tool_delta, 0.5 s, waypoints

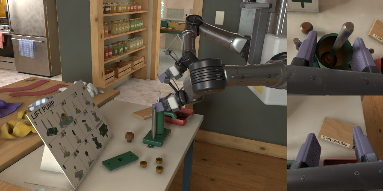R 118 404 1435, -73 62 29, 37 0 93, 57. L 80 459 1165, -82 45 34, 38 0 93, 58. Base. Camera 617, 1 33 94, 100 -3 0

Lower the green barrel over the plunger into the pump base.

R500500500 L494499503500500500515 B500500500
